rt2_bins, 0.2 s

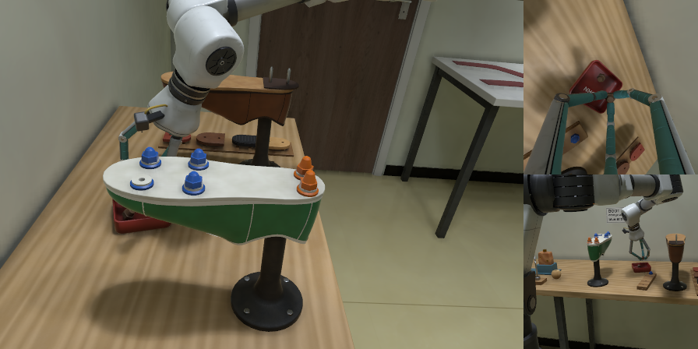R 752 -378 76, 40 -21 -89, 30 -89 35, 13, tips 0 -14 198, 11 6 197, -11 6 198. Camera 663 265 477, -17 -84 -51, -98 15 9

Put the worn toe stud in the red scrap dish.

0 131 126 112 128 128 128 255 128 128 128 129 128 128 127 127 128
